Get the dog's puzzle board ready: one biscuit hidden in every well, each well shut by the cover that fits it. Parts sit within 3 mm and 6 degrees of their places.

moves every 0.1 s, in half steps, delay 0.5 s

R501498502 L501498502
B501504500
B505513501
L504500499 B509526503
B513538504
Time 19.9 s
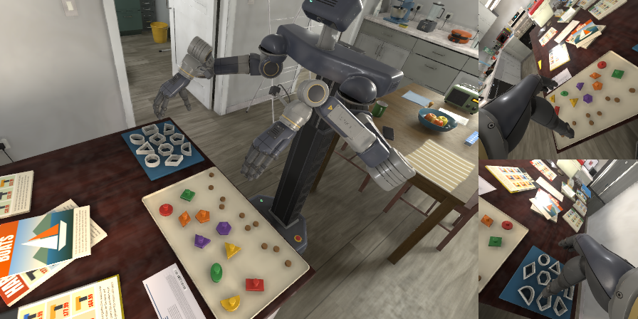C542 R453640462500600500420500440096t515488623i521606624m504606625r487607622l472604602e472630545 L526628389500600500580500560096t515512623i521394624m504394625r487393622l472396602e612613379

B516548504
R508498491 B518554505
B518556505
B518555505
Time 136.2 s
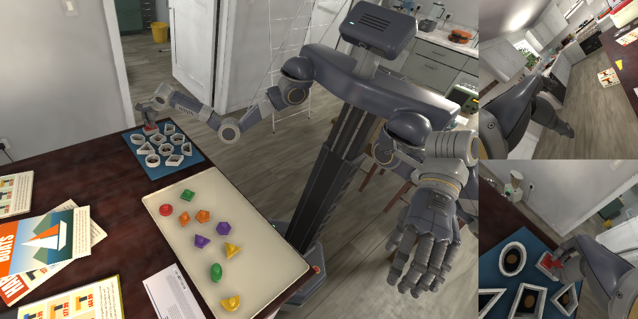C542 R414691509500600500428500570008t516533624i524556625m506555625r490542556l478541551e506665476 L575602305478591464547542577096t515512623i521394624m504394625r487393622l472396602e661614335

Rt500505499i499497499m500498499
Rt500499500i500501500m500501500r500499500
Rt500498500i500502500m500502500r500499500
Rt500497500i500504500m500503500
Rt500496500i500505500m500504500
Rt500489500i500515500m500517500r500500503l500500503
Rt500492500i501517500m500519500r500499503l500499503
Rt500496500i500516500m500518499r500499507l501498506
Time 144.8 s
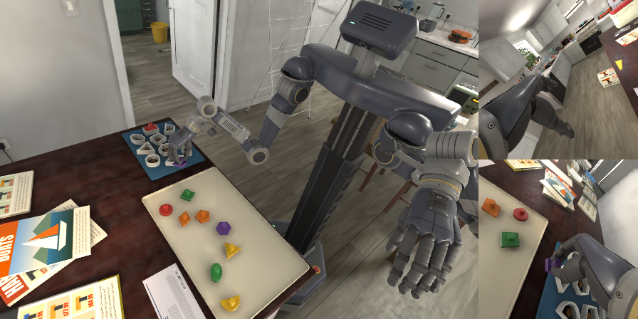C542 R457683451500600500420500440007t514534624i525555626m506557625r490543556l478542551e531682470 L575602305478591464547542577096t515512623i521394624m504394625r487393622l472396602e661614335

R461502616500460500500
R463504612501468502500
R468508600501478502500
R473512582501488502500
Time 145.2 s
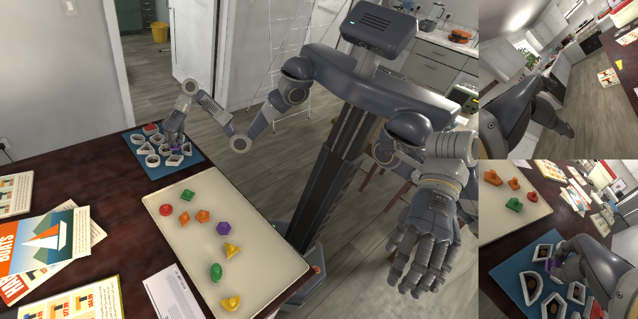C542 R449683474500600500449500414008t515533624i524556626m506557625r490543556l478542551e517675478 L575602305478591464547542577096t515512623i521394624m504394625r487393622l472396602e661614335

R485516553501494502500
R494518527
R499512508
R501504502
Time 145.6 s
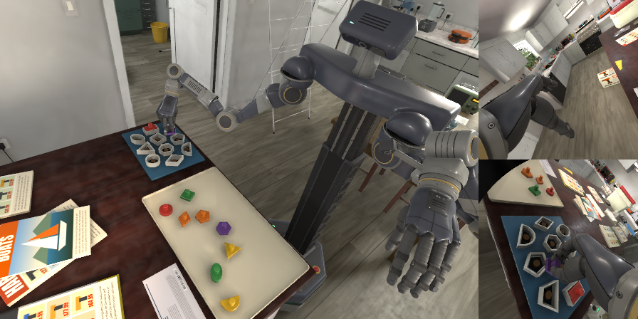C542 R440683500500600500479500402008t515533624i524556626m506557624r490543556l478542551e504661496 L575602305478591464547542577096t515512623i521394624m504394625r487393622l472396602e661614335

hold
hold
hold
hold
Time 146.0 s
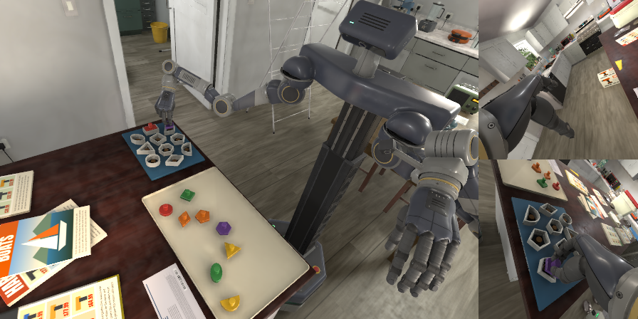C542 R435687513500600500485500401008t515533624i524556626m506557624r490543556l478542551e500652505 L575602305478591464547542577096t515512623i521394624m504394625r487393622l472396602e661614335

R503498497
hold
R503496497
hold
Rt503518494m500495498
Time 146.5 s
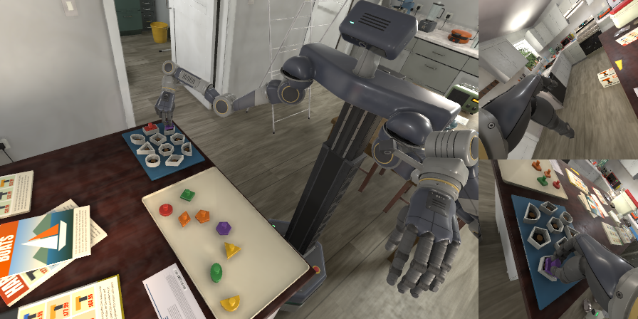C542 R435688513500600500485500401008t515533624i524556626m506557624r490543556l478542551e500652505 L575602305478591464547542577096t515512623i521394624m504394625r487393622l472396602e661614335

hold
R501500502499500498500
R501500502493504495500
R501500502492506494500
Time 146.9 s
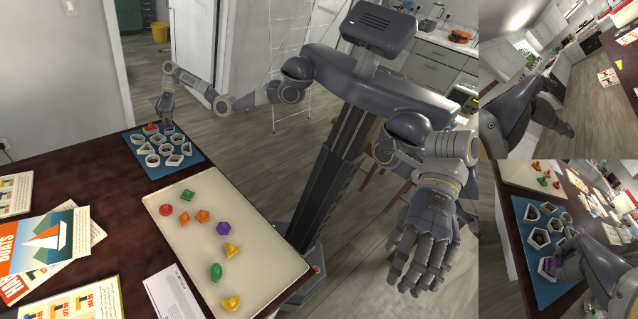C542 R435687512500600500485500401008t515533624i524556626m506557624r490543556l478542551e500653505 L575602305478591464547542577096t515512623i521394624m504394625r487393622l472396602e661614335

R503502503493506495500t504517494
R503506503495506497500
R501510502m499494497
R501512502t504518494
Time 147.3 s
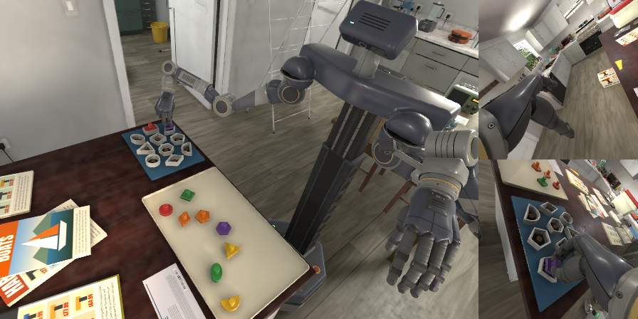C542 R435688512502600498483498401008t515533624i524556626m506557625r490543556l478542551e500651506 L575602305478591464547542577096t515512623i521394624m504394625r487393622l472396602e661614335

R503514500
R503510500t504519493i497487494
R503504500
Rt504520493i497486494m500494497
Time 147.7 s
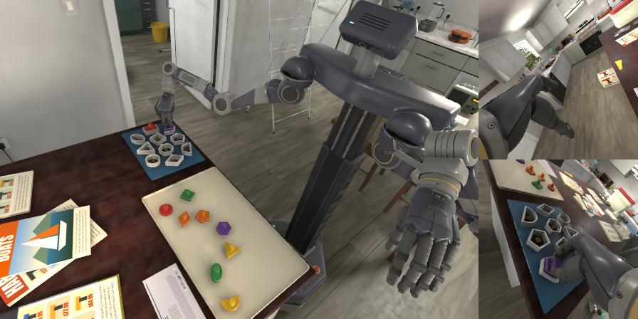C542 R435689512504600494480495402008t515533624i524556626m506557625r490543556l478542551e500651507 L575602305478591464547542577096t515512623i521394624m504394625r487393622l472396602e661614335

hold
hold
Rt502512496i498491497m500496498
Rt500502500i499499500m500499500
Rt500499500i500501500m500501500
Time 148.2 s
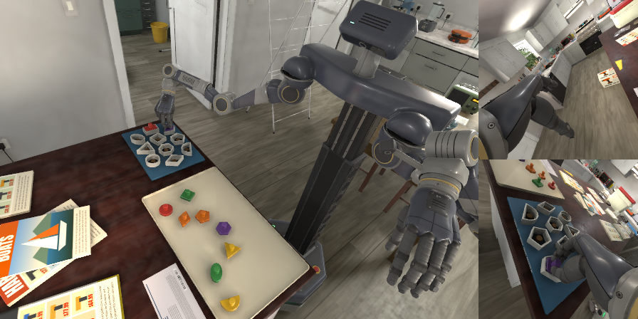C542 R435691512504600494480495402008t515534624i524556626m505557624r490543556l478542551e500651507 L575602305478591464547542577096t515512623i521394624m504394625r487393622l472396602e661614335

Rt500497500i500502500m500502500
Rt500496500i500503500m500504500
Rt500493500i500508499m500507500r500499501l500499501
Rt500486500i499515499m500513500r500499502l500500503
Rt500485500i499512499m500510500r500498506l500499504
Rt500492501i499507500m501506501r500499504l501497504
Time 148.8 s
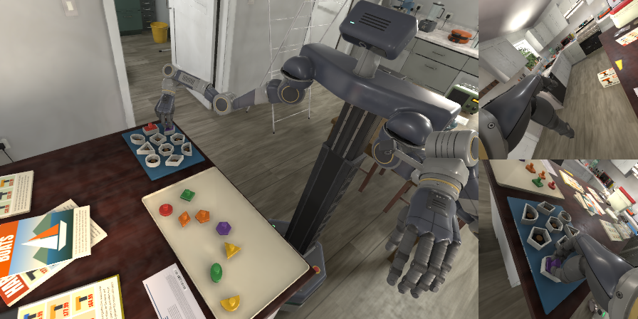C542 R435691512504600494480495402011t515532624i525558626m505559625r490543556l478542551e500651507 L575602305478591464547542577096t515512623i521394624m504394625r487393622l472396602e661614335

Rt500500501i500501500m501503501r500498506l501498505
Rt500504500r500499505l500500503
Rl500500503
R503496500t500502500m500502501
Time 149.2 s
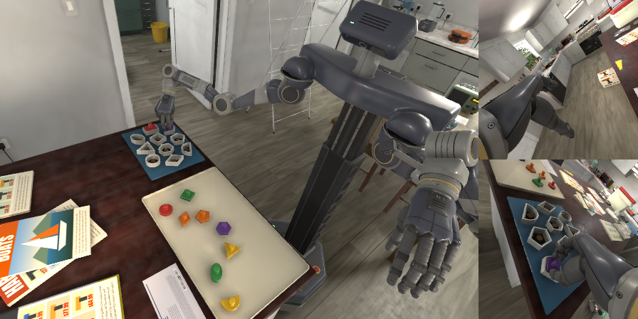C542 R435691512504600494480495402030t515524624i524569625m506568624r490542557l478542553e500651507 L575602305478591464547542577096t515512623i521394624m504394625r487393622l472396602e661614335

R502482499r500500501
R505468488
R517460464m500499500
R528464435
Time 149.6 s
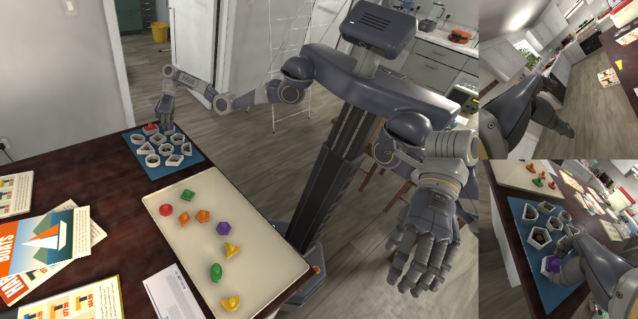C542 R435691512504600494480495402036t515521624i524572625m506571625r490540565l478540558e500651507 L575602305478591464547542577096t515512623i521394624m504394625r487393622l472396602e661614335

R537474409500498500500e528558457
R544488390502496499500e543564470
R546496383500496500500e545560469
R546498383500496500500e540550457
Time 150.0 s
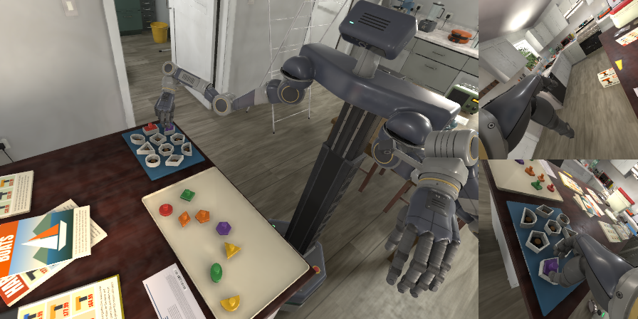C542 R436687510504600494480495402036t515522625i524572625m506573626r490540566l478539559e500651506 L575602305478591464547542577096t515512623i521394624m504394625r487393622l472396602e661614335

R547500384500496500500
R547500384500494500500
R545498384500494500500
R545498384500494500500
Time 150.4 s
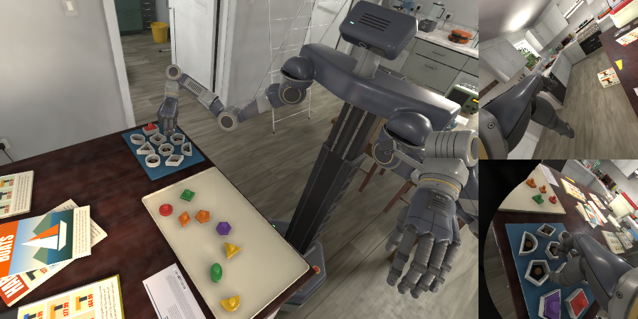C542 R446682486504600495482496402035t515522625i524572625m506572626r490540566l478539559e509667495 L575602305478591464547542577096t515512623i521394624m504394625r487393622l472396602e661614335

R546498385498496501500
R547500387498496501500
R546500385500494500500
R544498387501494502500
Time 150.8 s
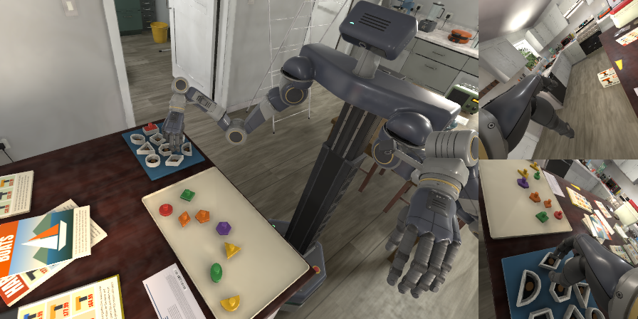C542 R455682463504600497485497401035t515522625i524572625m506572626r490540566l478539559e515673487 L575602305478591464547542577096t515512623i521394624m504394625r487393622l472396602e661614335

R544498387500496503500
R546498385498496501500
R544500387500494500500
R544498387501494502500
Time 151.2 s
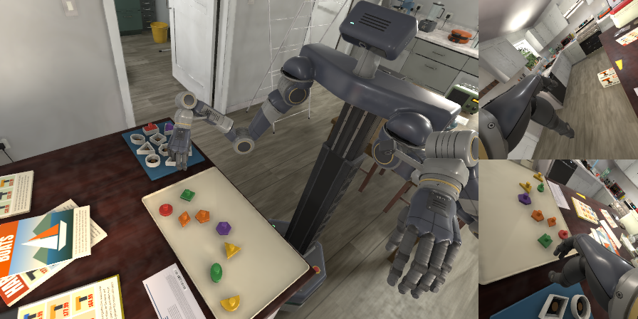C542 R465682437503600497489497401035t515522625i524572625m506572626r490540566l478539559e521678477 L575602305478591464547542577096t515512623i521394624m504394625r487393622l472396602e661614335

R544498387500496503500
R546498388500496503500
R546498388498494501500
R544498387498494501500
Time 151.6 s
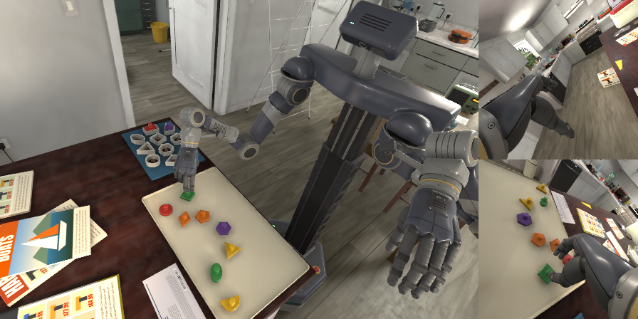C542 R475682411502600498493498400035t515522625i524572625m506572626r490540566l478539559e524678469 L575602305478591464547542577096t515512623i521394624m504394625r487393622l472396602e661614335

R544498387
R544500387500498503500
R543502388500496503500
R541508398
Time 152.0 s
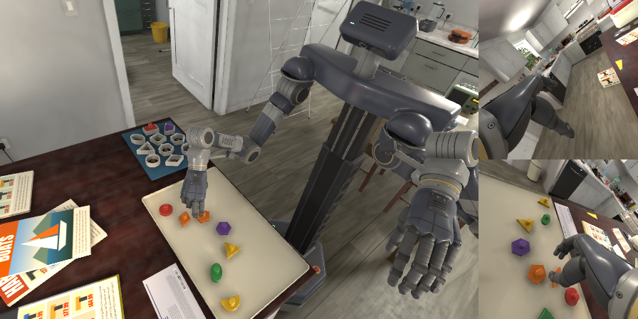C542 R485682385501600500497500400035t515522625i524572625m506572626r490540566l478539559e524675460 L575602305478591464547542577096t515512623i521394624m504394625r487393622l472396602e661614335

R532522419
R522532443
R509534474
R500528497
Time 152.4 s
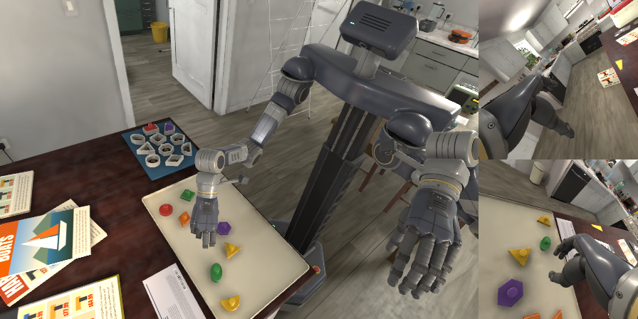C542 R497682356500600501501501400035t515522625i524572625m506572626r490540566l478539559e525665443 L575602305478591464547542577096t515512623i521394624m504394625r487393622l472396602e661614335

hold
hold
hold
hold
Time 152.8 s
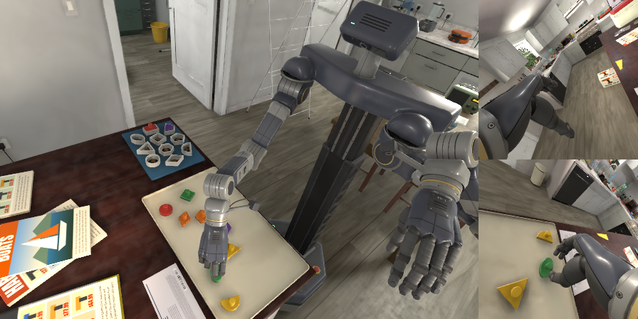C542 R502689342500600500501500400035t515522625i524572625m506572626r490540566l478539559e527661436 L575602305478591464547542577096t515512623i521394624m504394625r487393622l472396602e661614335

hold
hold
R500500506
hold
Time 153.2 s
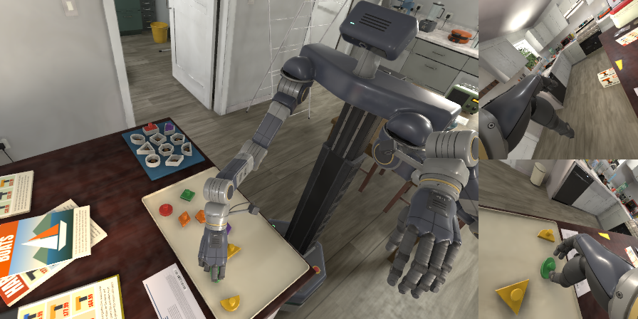C542 R502690342500600500501500400035t515522625i524572625m506572626r490540566l478539559e527661436 L575602305478591464547542577096t515512623i521394624m504394625r487393622l472396602e661614335

R500498506
hold
hold
R501514502t500503500i500498500m500496500
R501530502t500505500i500495500m500494500
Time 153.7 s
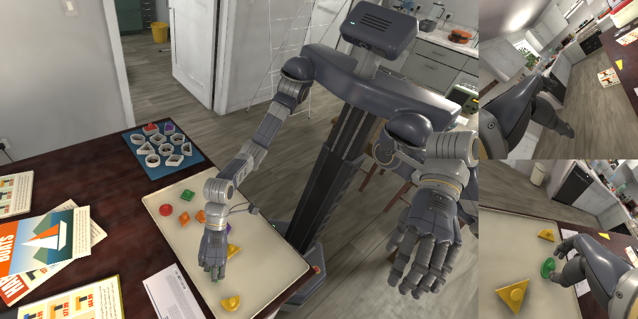C542 R502691342500600500501500400035t515522625i524572625m506572626r490540566l478539559e527662437 L575602305478591464547542577096t515512623i521394624m504394625r487393622l472396602e661614335

R500526503t500505500m500494500
R500514503t500505500i500495500m500494499
Rt500505500i500495500m500494499
Rt500505500i500495500m500494500
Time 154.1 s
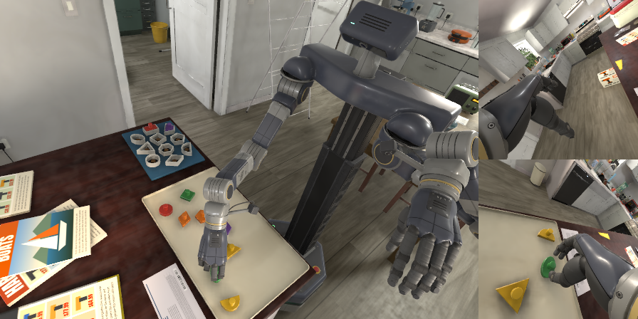C542 R502691342500600500501500400035t515522625i524572625m506572626r490540566l478539559e527662437 L575602305478591464547542577096t515512623i521394624m504394625r487393622l472396602e661614335

Rt500505500i500495500m500495500
Rt500505500i500495500m500495500
R500500503t500505500i500495500
Rt500500499i500495500m500499500
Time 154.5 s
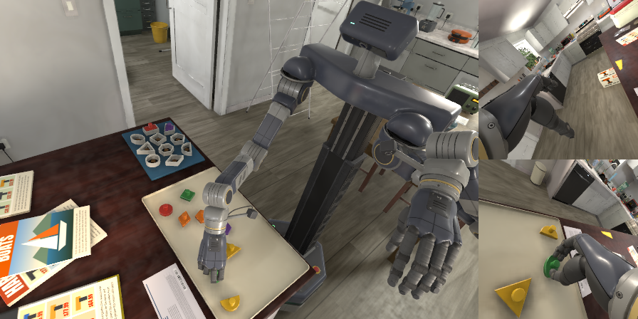C542 R502696342500600500501500400024t515527625i524567625m506565626r490540566l478539559e528663437 L575602305478591464547542577096t515512623i521394624m504394625r487393622l472396602e661614335

Rt500509497i499497499m500496498r500500499
R500498503t501515495i499495498m499493497r500500497l501500497
R500486503t501517495m499493497
R498472507i499494498m499492497r500500497
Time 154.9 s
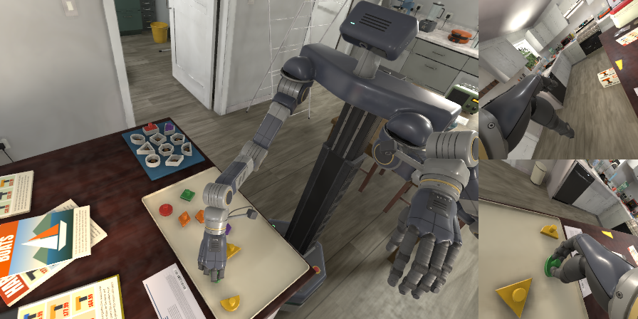C542 R502696342500600500501500400012t515532625i524560625m506559626r490540566l478539559e528663438 L575602305478591464547542577096t515512623i521394624m504394625r487393622l472396602e661614335

R490454522500504500500m500492496r500500497l501501498
R476442540500508500500m500491496l501501498
R459450565500514500500r500500497l500501498
R445464588500520500500t501516494i498492497m500491496r500500497l500500498
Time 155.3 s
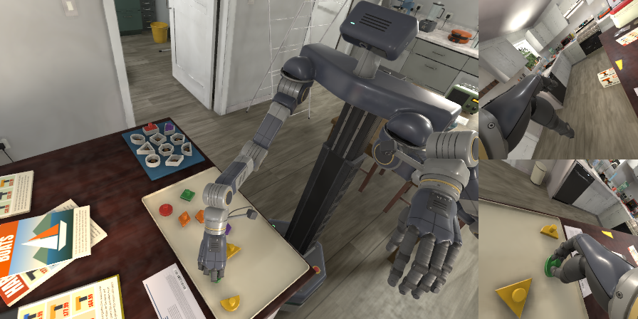C542 R502696342500600500501500400010t515534624i524559625m506558625r490540565l478539559e528663438 L575602305478591464547542577096t515512623i521394624m504394625r487393622l472396602e661614335

R437478601499528498500t502518493m500490495l500500498
R434490603502534499500t502520492i498490496m499489494r500501498l500501498
R435496605502540499500l500501498
R435498602500544500500m499489495r499501498
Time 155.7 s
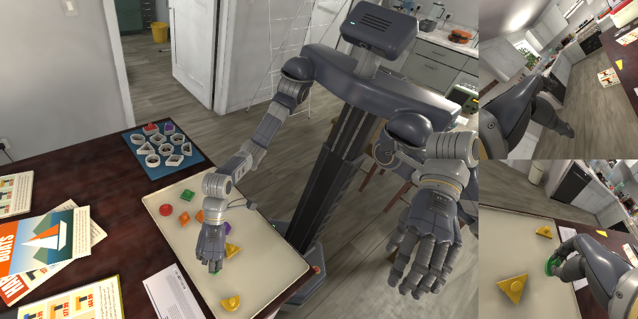C542 R498686348500600500496500400009t515535624i524559625m506558625r490540561l479540555e525664441 L575602305478591464547542577096t515512623i521394624m504394625r487393622l472396602e661614335

R435500602500546500500r499501499l500501499
R434500603502548499500
R434500603503548500500
R435500602501548502500t501520493r500502499
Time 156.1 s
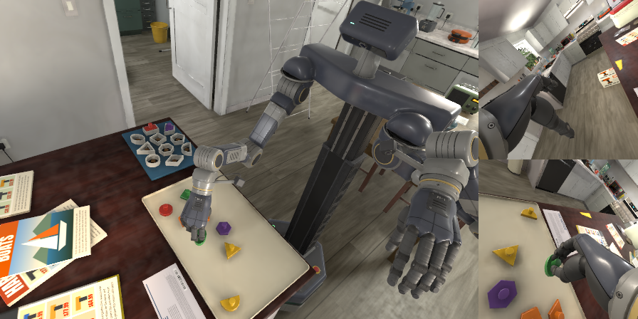C542 R485682367500600499477499403008t516535624i524559625m506558625r491540558l479540553e524670449 L575602305478591464547542577096t515512623i521394624m504394625r487393622l472396602e661614335

R435500602500548500500
R434498603500548500500t501517494i498492497m500491496
R435498605502548499500t501515495i498493497
R436500603502548499500t500514496i498494498m500492497
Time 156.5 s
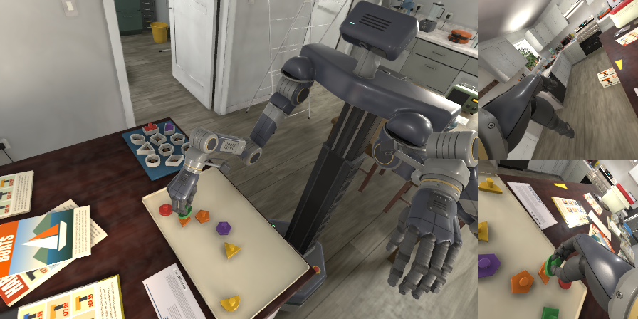C542 R469682392500600499441500419008t516535624i524558625m505558625r490541557l478542551e526676460 L575602305478591464547542577096t515512623i521394624m504394625r487393622l472396602e661614335

R435500602501546502500
R435500602501546502500t501516494i499492497m500491496
R435498602501548502500t501515495i499493498
R435498602500548500500
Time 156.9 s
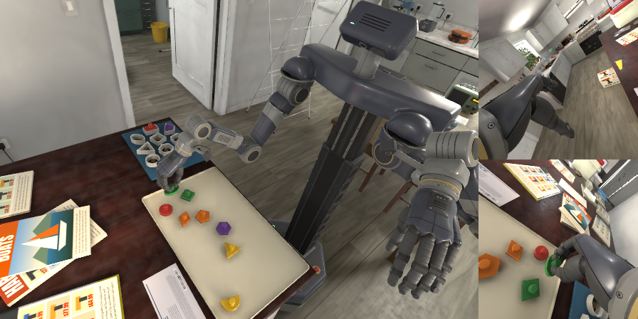C542 R455682412500600499418500443008t515535624i524558625m505558625r490543556l478542551e526678464 L575602305478591464547542577096t515512623i521394624m504394625r487393622l472396602e661614335

R435498602500548500500t501517494i498492497m500490495
R435498602501546502500t501519493i498490496m500489495
R435500602501540502500t501520492
R435500602501534502500
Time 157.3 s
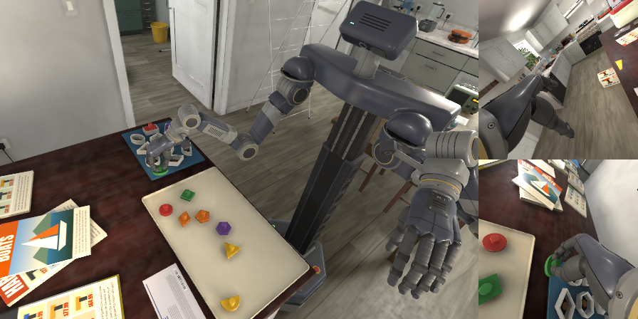C542 R441682434500600500403500476009t515535624i523559625m506558626r490543556l478542551e523677467 L575602305478591464547542577096t515512623i521394624m504394625r487393622l472396602e661614335

R437502601500528500500
R438504597500522500500
R446508584501514502500
R460514567500508503500
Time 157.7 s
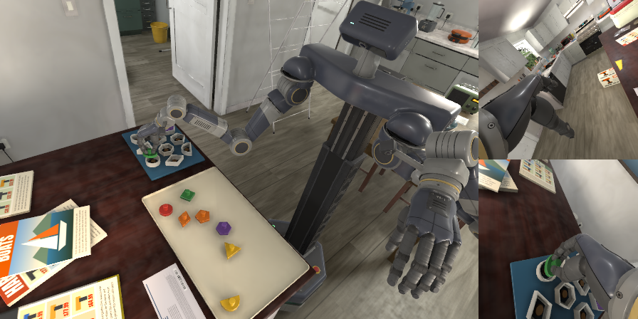C542 R426682457501600500401501513008t515535624i524558625m506558625r490543556l478542551e516672470 L575602305478591464547542577096t515512623i521394624m504394625r487393622l472396602e661614335

R477518541
R489518518
R497512505t501517494i498492497m499490495
Rt500513496i499494498m499491496
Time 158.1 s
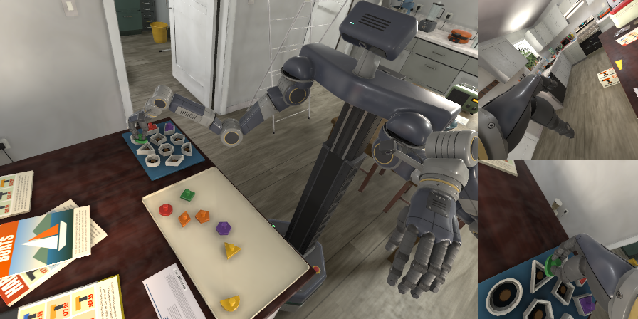C542 R411683479501600500406501535008t515535624i524558625m506558625r490543556l478542551e506664475 L575602305478591464547542577096t515512623i521394624m504394625r487393622l472396602e661614335

R503500500
hold
Rt500514495
hold
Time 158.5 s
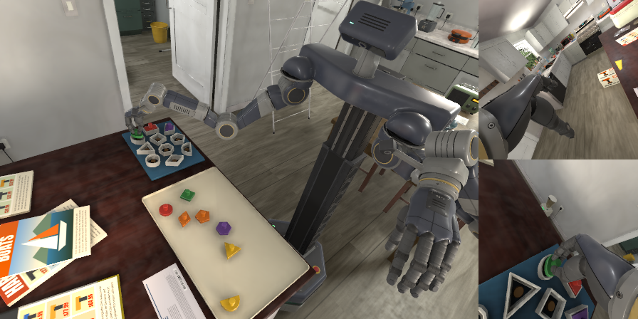C542 R404687489500600499407501538008t515535624i524558625m506558625r490543556l478542551e503661479 L575602305478591464547542577096t515512623i521394624m504394625r487393622l472396602e661614335

R503498500
R503498497
hold
hold
hold
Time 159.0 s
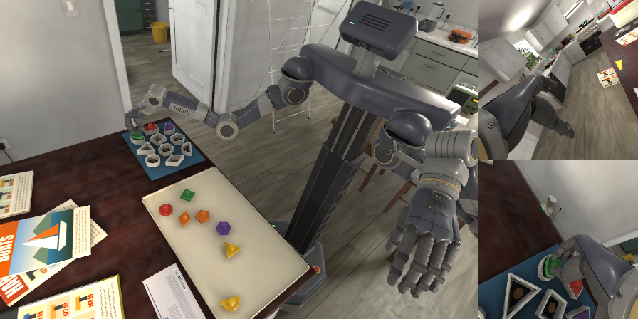C542 R404688489500600499407500538008t515535624i524558625m506558625r490543556l478542551e503661479 L575602305478591464547542577096t515512623i521394624m504394625r487393622l472396602e661614335

R504502502500498500500
R505506503500496500500
R504510505
R501512502
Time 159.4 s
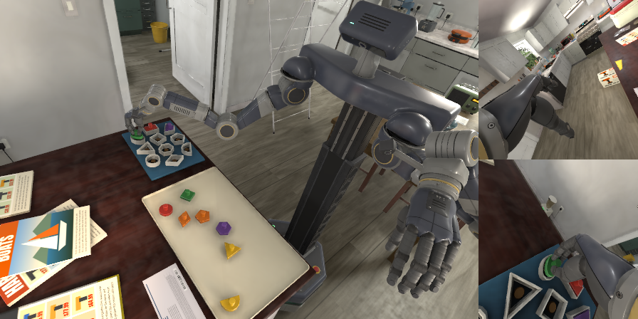C542 R404688488500600500407500538008t515535624i524558625m506558625r490543556l478542551e503661478 L575602305478591464547542577096t515512623i521394624m504394625r487393622l472396602e661614335

R501512502
R503510500
hold
hold
Ri498494498
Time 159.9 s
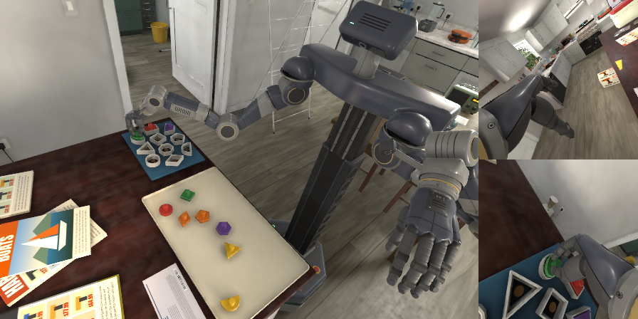C542 R405689489500600500407500536008t515535624i524558625m506558625r490543556l478542551e504662479 L575602305478591464547542577096t515512623i521394624m504394625r487393622l472396602e661614335

hold
hold
hold
Rt500507498i500497499m500496498
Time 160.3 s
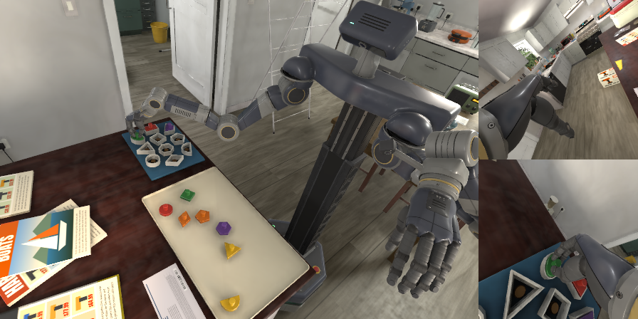C542 R405691489500600500407500536008t515535624i524558625m506558625r490543556l478542551e504663479 L575602305478591464547542577096t515512623i521394624m504394625r487393622l472396602e661614335

Rt500501500i501500500m500499500
Rt500499500i500502500m500502500
Rt500497500i499503500m500503500
Rt500496500i499504500m500504500
